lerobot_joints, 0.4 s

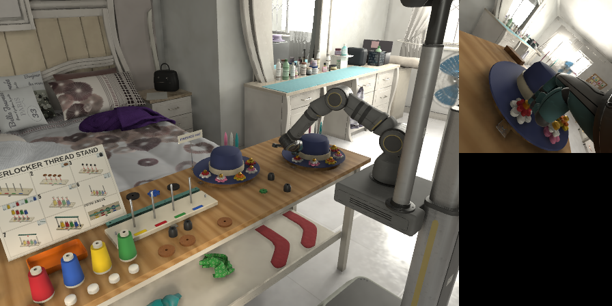R joints -11 56 3 88 103 -64 -35, 564 -53 68, 19 -34 -92, 22 -90 38, 0, tips 18 37 67, 14 42 105, 5 37 62. Torso joints 550. Base. Camera -484 1195 784, 72 -56 -40, -62 -78 -2
{"j1.pos": -10.9, "j2.pos": 56.0, "j3.pos": 3.0, "j4.pos": 87.9, "j5.pos": 102.6, "j6.pos": -64.1, "j7.pos": -34.9, "grip.pos": 0, "thumb_x.pos": 17.9, "thumb_y.pos": 37.0, "thumb_z.pos": 67.4, "index_x.pos": 14.1, "index_y.pos": 42.0, "index_z.pos": 105.0, "middle_x.pos": 5.2, "middle_y.pos": 37.0, "middle_z.pos": 62.2, "t1.pos": 549.6, "forward.pos": 0.0, "left.pos": 0.0, "turn_left.pos": 0.0}

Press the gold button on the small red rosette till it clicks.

{"j1.pos": -10.8, "j2.pos": 58.3, "j3.pos": 2.9, "j4.pos": 86.5, "j5.pos": 102.4, "j6.pos": -63.5, "j7.pos": -34.3, "grip.pos": 0, "thumb_x.pos": 17.8, "thumb_y.pos": 37.8, "thumb_z.pos": 68.0, "index_x.pos": 13.6, "index_y.pos": 43.4, "index_z.pos": 105.4, "middle_x.pos": 5.2, "middle_y.pos": 37.0, "middle_z.pos": 62.0, "t1.pos": 548.7, "forward.pos": 0.0, "left.pos": 0.0, "turn_left.pos": 0.0}
